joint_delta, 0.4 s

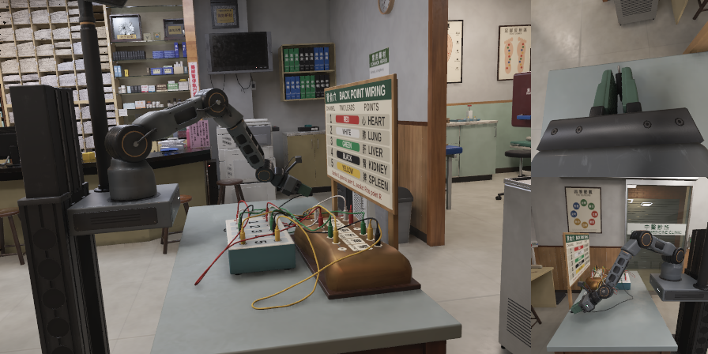R joints -30 63 84 -134 32 -26, 662 266 62, 86 5 -51, 5 -100 -2, 11. Torso joints 546. Base. Camera 324 -1284 390, 11 98 -16, 99 -12 -6

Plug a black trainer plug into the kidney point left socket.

R535352607738517442490 B500500500
